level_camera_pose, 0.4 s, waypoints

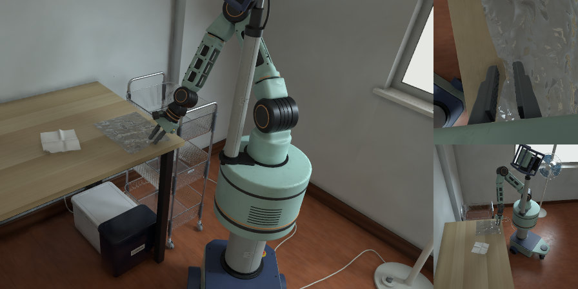R -144 891 1364, -51 83 -22, -70 -26 66, 18. Camera 1636, 7 53 84, 99 -13 0
R464723591449583478430474566018

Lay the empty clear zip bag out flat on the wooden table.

R465720591449583478430474566032
